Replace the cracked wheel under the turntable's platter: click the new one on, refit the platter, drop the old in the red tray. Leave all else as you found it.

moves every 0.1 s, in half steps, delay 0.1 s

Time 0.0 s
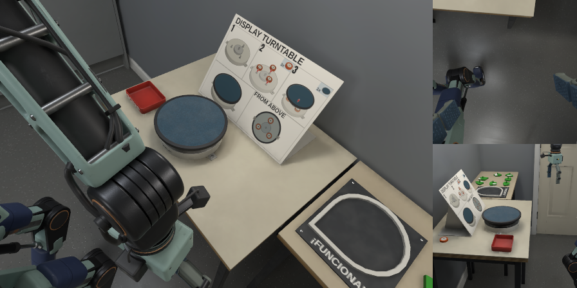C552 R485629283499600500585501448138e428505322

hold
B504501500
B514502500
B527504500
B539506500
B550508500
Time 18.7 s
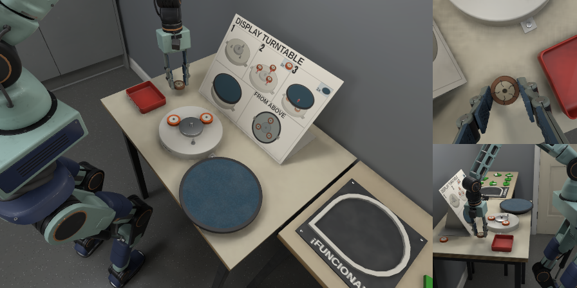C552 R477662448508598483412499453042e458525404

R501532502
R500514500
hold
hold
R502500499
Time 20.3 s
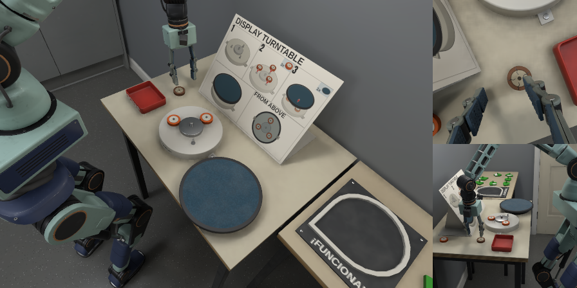C552 R484659455509598484414500448060e459529406

R571498575500492500500
R574500576499492498500
R572500573501492497500
R571498571503490497500
R558500555
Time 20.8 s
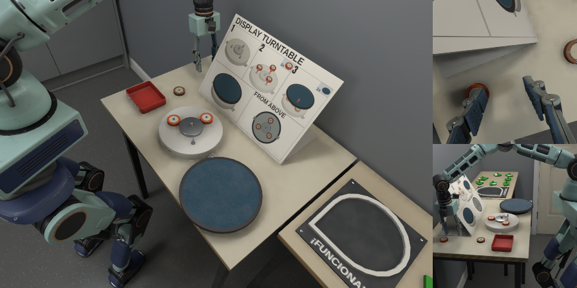C552 R504658476509598484418499442060e464550415

R541500538501496497500
R522500519
R508500507
R501500502502498499500
hold
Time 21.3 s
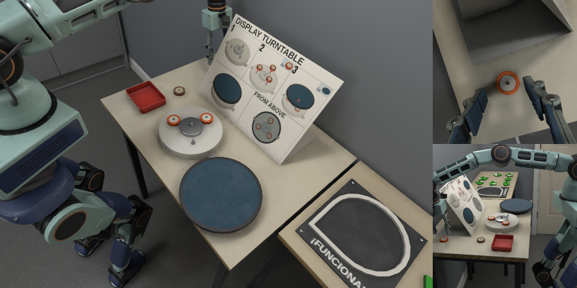C552 R513658484511598485420499440060e463564422

hold
R498522496
R498542490
R499548492
R498536496
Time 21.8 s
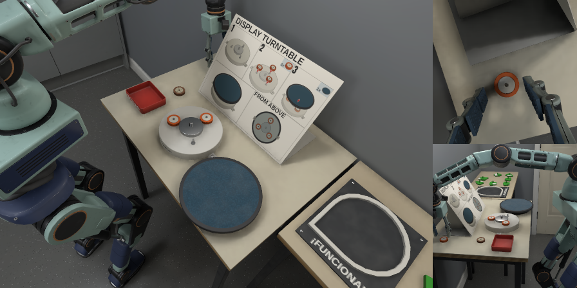C552 R513662483511598485421500439060e464565421

R500520500
hold
hold
hold
R500500500500500500460
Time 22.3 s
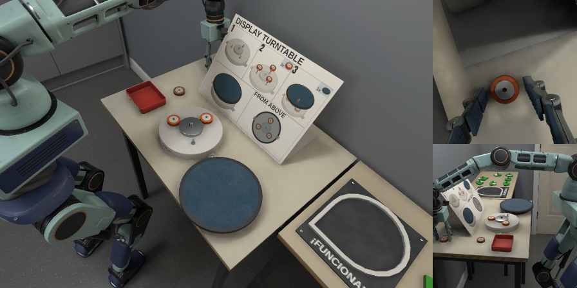C552 R513668483511598486421500439060e464567422

R500500500500500500460
R500500500500500500460
R500500500500500500460
R500500500500500500490
R500500500500500500490
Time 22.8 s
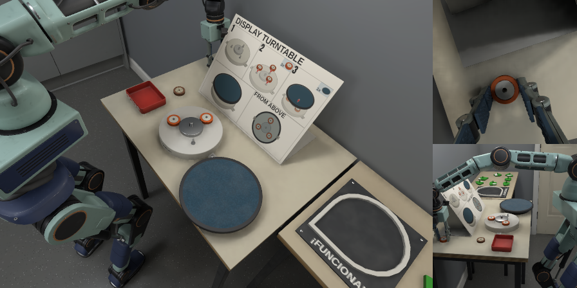C552 R513668483511598486421500439042e464567422

R497484499500500500490
R493458494
R476444480e500422480
R448452458
R430466442
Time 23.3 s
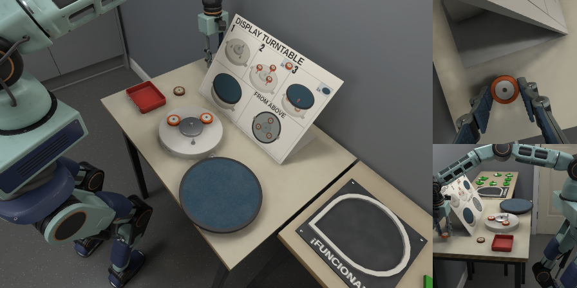C552 R509659480512598486421501439042e464558419

R421472432
R423470436
R432460445499502503500
R452458438497506503500
R481468423496508502500
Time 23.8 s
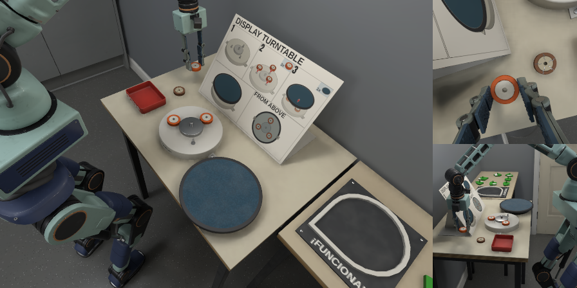C552 R489650463512598486420501440042e460530406

R505482408498510501500
R509492399499510503500e494456443
R510498395499510503500
R510500397498508501500
R509500397498508501500
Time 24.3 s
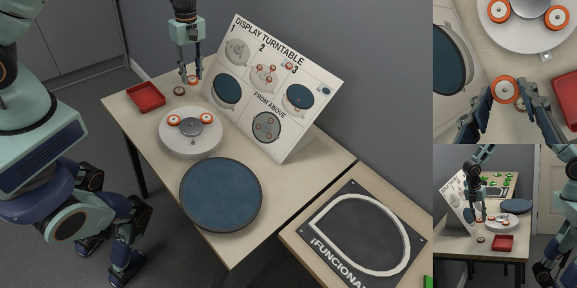C552 R489646437510598485415500447042e457516391

R509500393500510500500
R509500393500510500500
R510500395498508501500
R510500395498508501500
R510500395498508501500
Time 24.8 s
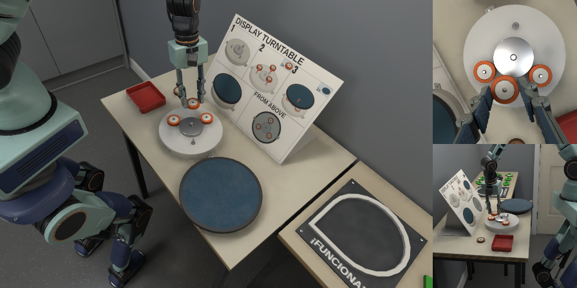C552 R491646408509598484411500454042e455508376

R508504396498510501500
R508510400498510501500
R507522422498508501500
R503536457
R501534488499502498500
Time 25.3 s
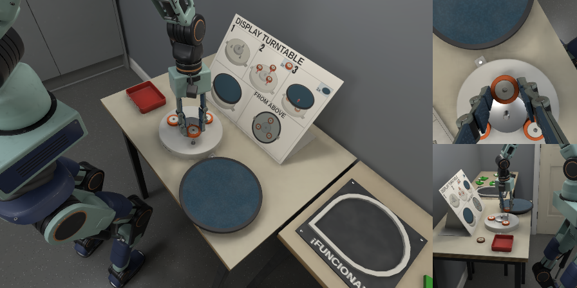C552 R493650383506598483408499461042e453506364

R500516500499502498500
R500502500
hold
hold
R501506502
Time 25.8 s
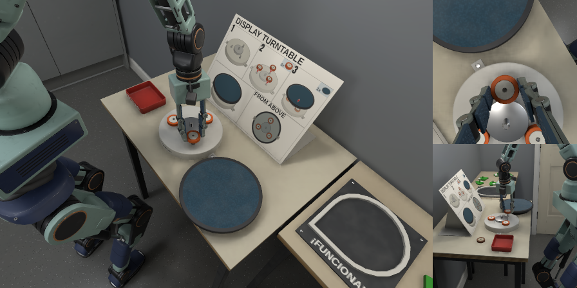C552 R493653383507598483408500462042e456508366

R501512502
R500516500
R500516500
R500520500
R500522500e510512517
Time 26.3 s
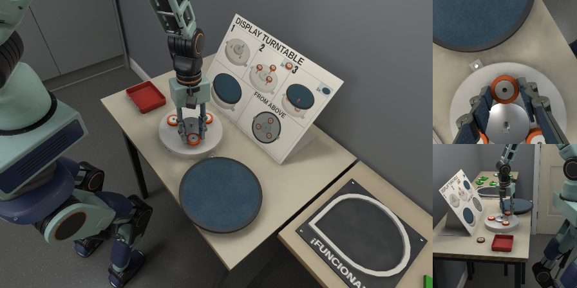C552 R493657383507598483408500462042e458510367

R500524500
R501522502
R501520502
R501520502
hold
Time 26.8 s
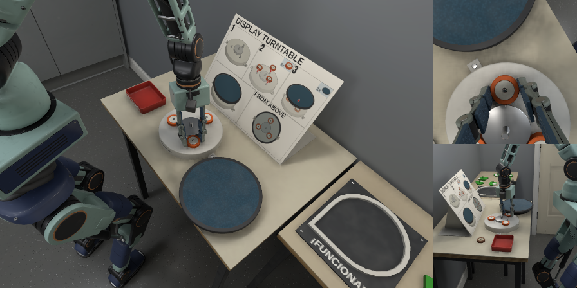C552 R493659383507598482408500461042e460512370

hold
R501506502
R501498502
R501496502
hold
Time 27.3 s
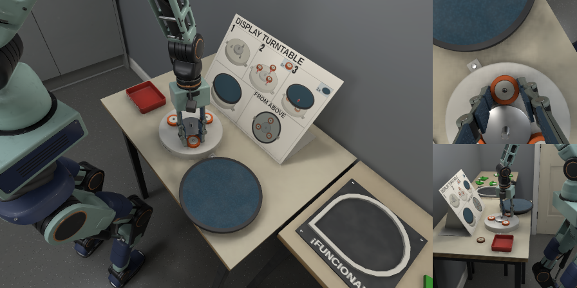C552 R493660383507598482408500462042e460512370

hold
R501496502502500499511
hold
hold
hold
R499488498
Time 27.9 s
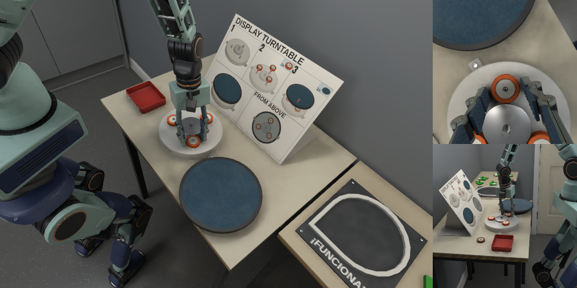C552 R493659383507598483408500462053e459511369

R497468499
R498456501
R500460500
R501474497
R500490500
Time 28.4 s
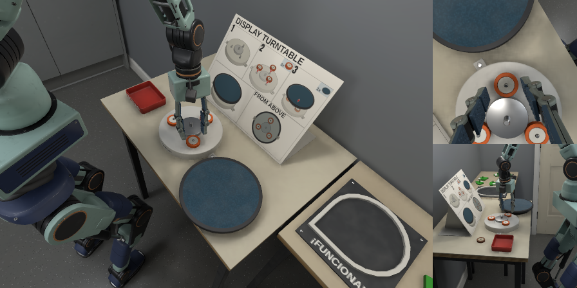C552 R493650383508598483408501462053e454506366

R500498500
hold
hold
R503502481506496495473
R503502459514492487500
R504502441520488482500
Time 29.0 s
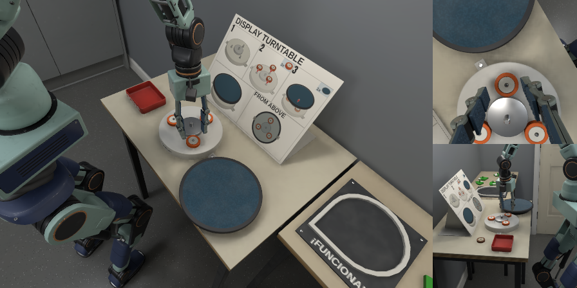C552 R494650382509598485408502461053e452505364

R504502437525486478500
R504504435525484478500
R500502436526484480500e491494515
R503502437525486478500e511506495
R506500431524486476500e527518462
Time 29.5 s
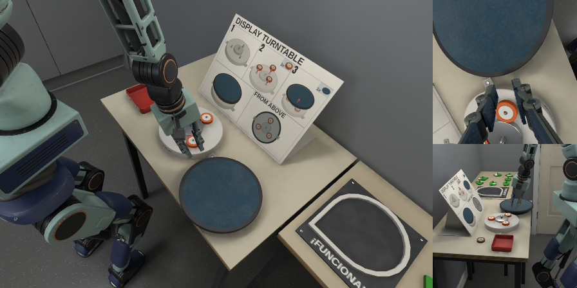C552 R494651365528596509417529453026e446500360

R507502429524486476500e533526426
R506502430525486478500e534536406
R506502430525486478500
R504502430527484477500
R502504431527484477500
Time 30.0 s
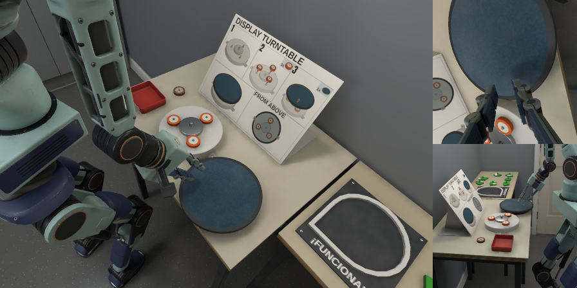C552 R495651346545582536433557453026e454508341

R504502430526486475500
R504502430526486475500
R503502433527486477500
R503502433525486478500
R502502431525486478500
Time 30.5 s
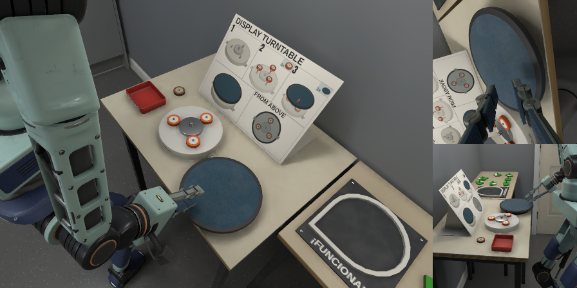C552 R496651327554558561455581462026e459527313

R503506433527484477500
R503512439526484475500
R501520449526486475500
R502528460527488477500
R502538471527488477500
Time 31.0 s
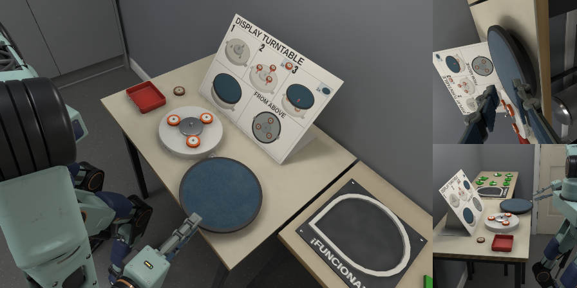C552 R496654310553529580479596479026e455554292

R503546481525486478500e462634456
R500542491520490482500
R499534494514494487500e459590477
R502522499507498492500
hold
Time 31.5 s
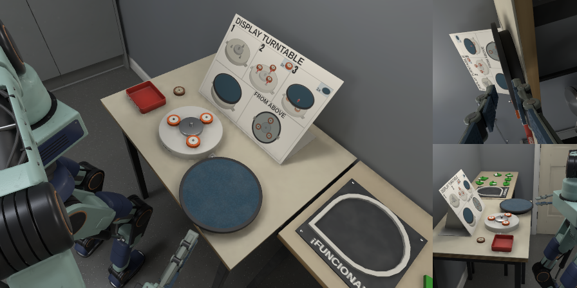C552 R496664305545502589498600499026e446587282

hold
hold
R509500516
R517502532
R519502537
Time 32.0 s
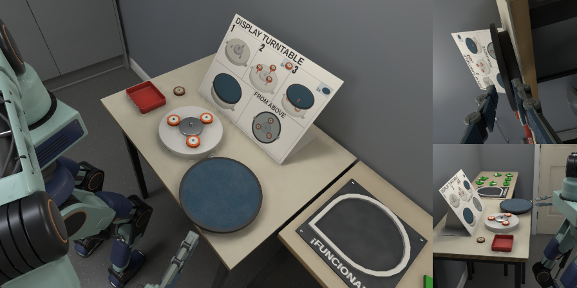C552 R497665306546500589500600500026e445589282

R517500532
R514500527
R512500523
R507500515
hold
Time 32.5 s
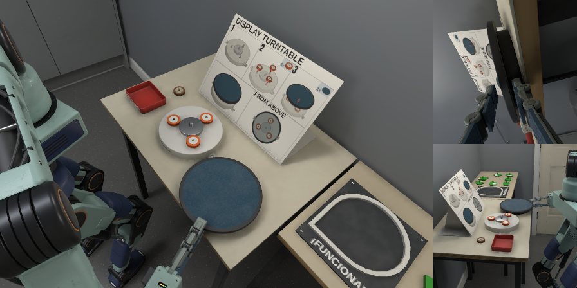C552 R501666315546500589500600500026e449586284

R500500500
hold
R500500500500500500474
hold
hold
hold
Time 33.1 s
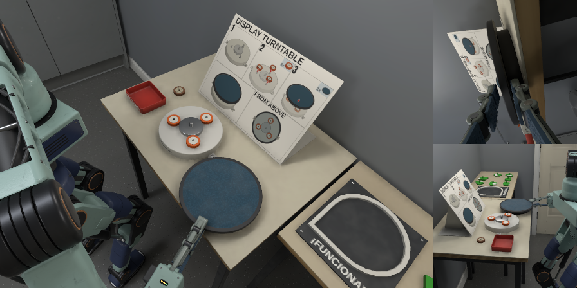C552 R502666315546500589500600500016e449586284

hold
hold
R500496500
R500478500504500498500
R499456503506500495500
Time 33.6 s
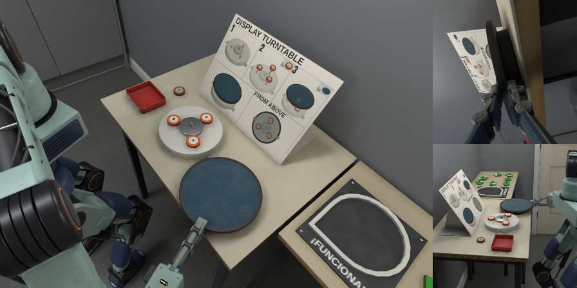C552 R502666315546500589500600500011e449585284

R493432519506498495500
R484420538
R474436564
R464460582
R461478590505496498500
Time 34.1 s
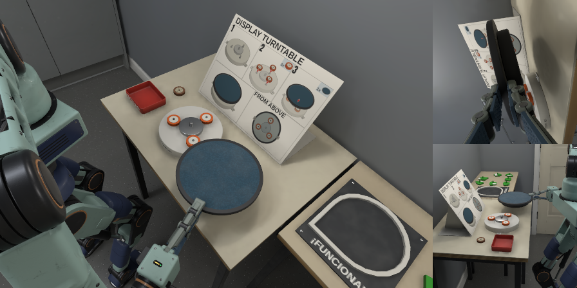C552 R499650323546499589501600501011e449568285

R462486592
R461488594504496498500
R459488593
R460490592502496499500
R459490595
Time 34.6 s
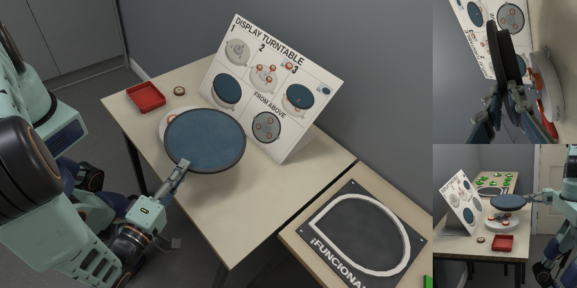C552 R488646348545498589501600502011e451559287

R461496590
R465504584504496498500
R477520556
R489532525
R495526504
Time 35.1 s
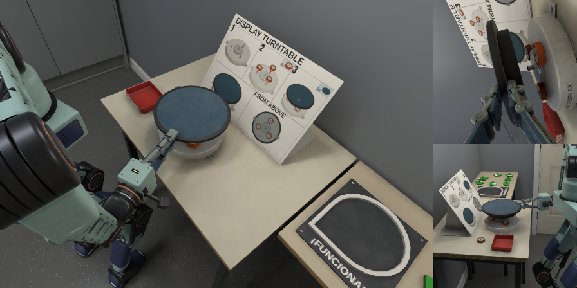C552 R479646371543498590501600502011e454562289

hold
hold
hold
R500506500504500498500
R500512500
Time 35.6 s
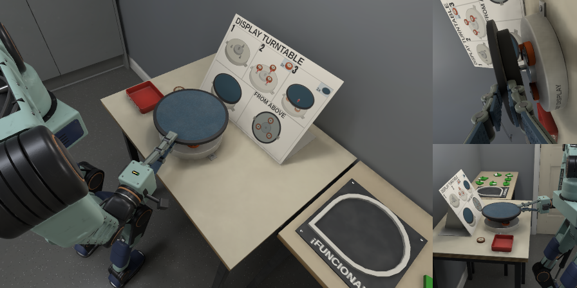C552 R479650371543498590501600502011e455565289

R500516500504500498500
R500516500
R500516500
R500514500
R500514500496500502500
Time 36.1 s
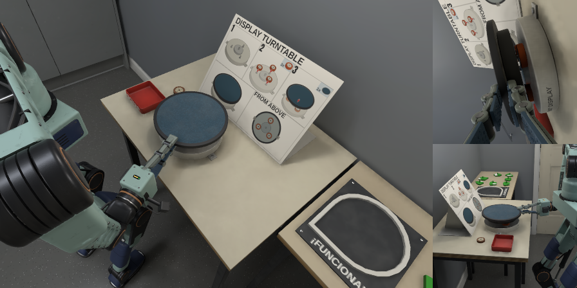C552 R479654371543496590502600504011e455571288

R500510500495500502500
hold
hold
R500502500
hold
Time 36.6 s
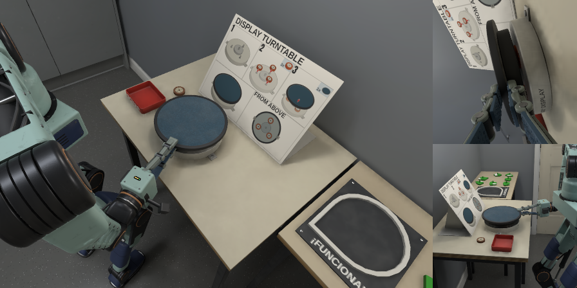C552 R479656371543499590501600501011e455571289

R500502500496500502514
hold
hold
hold
R498500496
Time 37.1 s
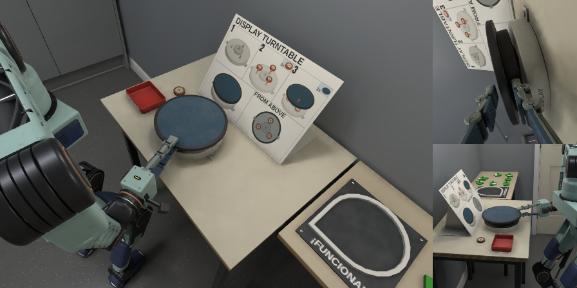C552 R479656371543500590500600500025e456570289

R489498474
R479498454
R478496451
R482498460
R490500478
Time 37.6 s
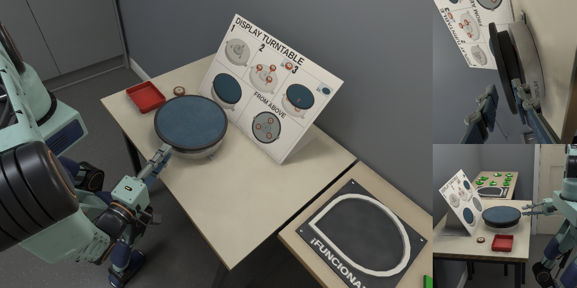C552 R475656362543500590500600500025e452569287

R497500493
hold
hold
R502470504491500504535e510444517
R504442509480500509500e508388533
R510430522472498510500e507354554
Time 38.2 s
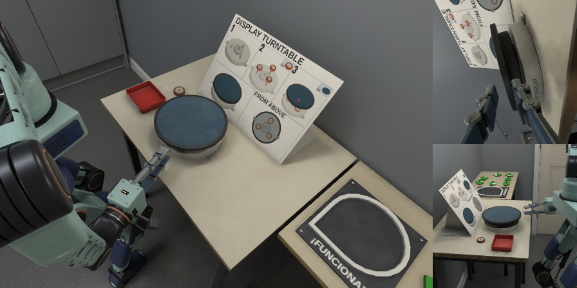C552 R474653361543503590499600497026e452564287

R519430533468498512500
R529446550466498513500
R537464567467498515500
R543480581467498515500
R547492589468498512500
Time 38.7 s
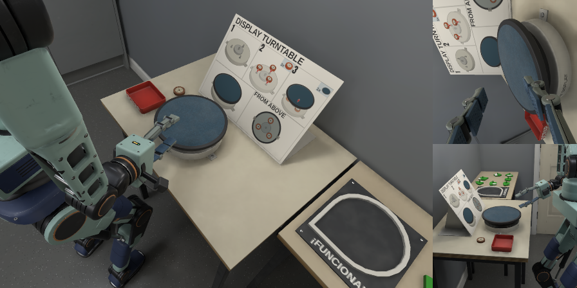C552 R480638372539536585486593467060e453525310

R546498593468500512500
R544500597466500513500
R532500600466500513500
R520500603466500513500
R506500605467500515500e469464591
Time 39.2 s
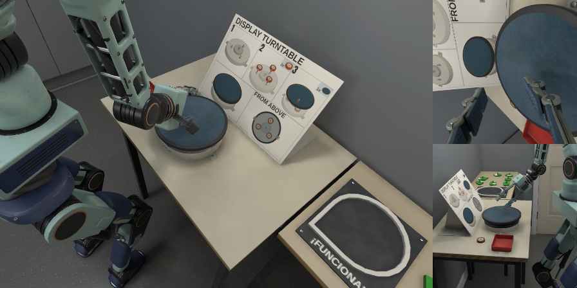C552 R492637397531565570476576440060e451506341

R495500601467500515500e471476572
R492498576474500510500
R489498549483500506500
R487500534489498505500
R489500534491498504500
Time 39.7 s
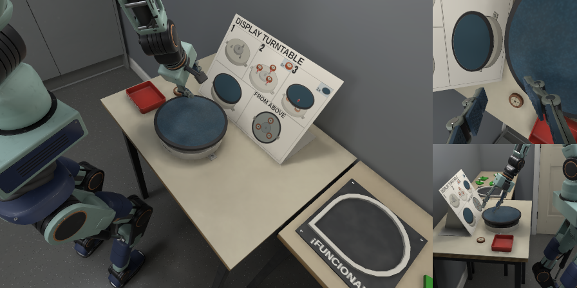C552 R491638420522584550468555423060e445500359

R489500534489500505500e498500521
R487500534489500505500e486494548
R486500537489500505500e473490576
R484500538489500505500e462492585
R483502536487500506500e459496580
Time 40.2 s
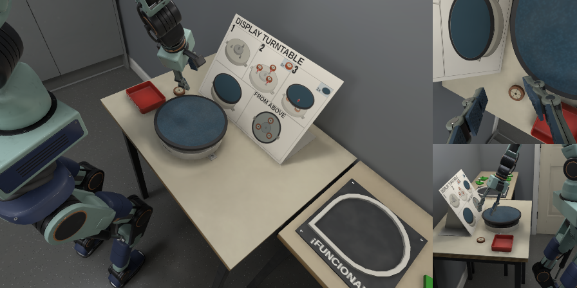C552 R487638430518589541467545417060e443499370

R481502537487500506500e461500575
R480504539485500507500e463504574
R477516546480500509500e467516583
R474528554474500510500e471530596
R476544550470500511500e476546607
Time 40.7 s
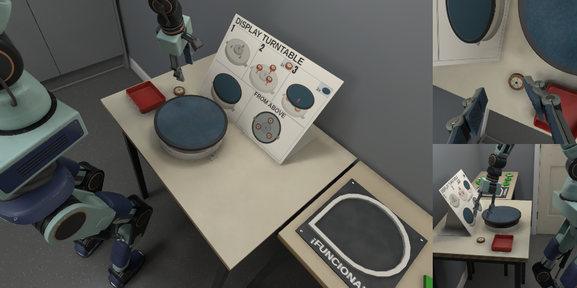C552 R482639440511595529465531412060e433500391

R480564539466500513500e486564614
R487570524470498511500
R492562512477498508500
R497538503488500503500
hold
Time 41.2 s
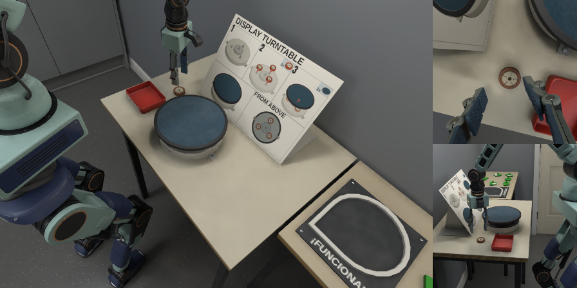C552 R478655449501600501464501407060e431516417

R497502499
hold
R500500500
R499514498
R497538493
